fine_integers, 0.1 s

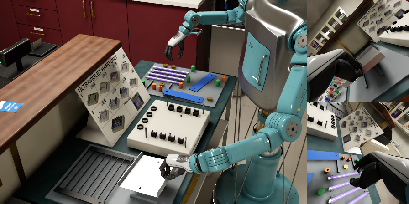R 349 -440 154, 0 0 -100, 99 17 0, 29, tips 15 24 124, 24 69 125, 6 69 125. L 597 358 118, 28 -19 -94, -76 55 -34, 0, tips 15 -42 123, 25 -52 126, 7 -53 126. Base. Camera 845 1267 1070, -18 -81 -56, -97 23 -2
34862,-44037,15360,-20242,-23958,7,2937,1507,2441,12433,2364,6877,12497,606,6879,12517,59672,35839,11840,-13422,26244,-4528,0,1521,-4171,12311,2470,-5173,12557,743,-5333,12572,0,0,0

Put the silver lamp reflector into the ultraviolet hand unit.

34849,-44050,15353,-20244,-23958,14,3005,1521,2383,12452,2411,6903,12521,604,6899,12524,58146,33410,15308,-13503,26094,-4815,19,1996,-7508,10381,1854,-3314,11668,403,-3427,11455,-13,2,-1
